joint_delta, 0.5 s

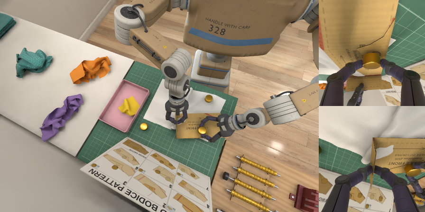R joints 110 20 -105 93 -69 -2 56, 506 -152 852, 33 10 -94, -29 96 0, 0, tips 0 -5 145, 0 7 146. L joints 89 11 -89 70 -52 5 -14, 511 -27 820, 17 -59 -79, 96 28 0, 28, tips 0 23 145, 0 -22 146. Torso joints 385. Base. Camera 674 -141 1522, -32 -15 -94, -24 97 -7

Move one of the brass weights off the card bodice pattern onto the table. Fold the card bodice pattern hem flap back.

R502514502499485497533500t500519489i500472483 L508448489416505526481485t500480492i500530487
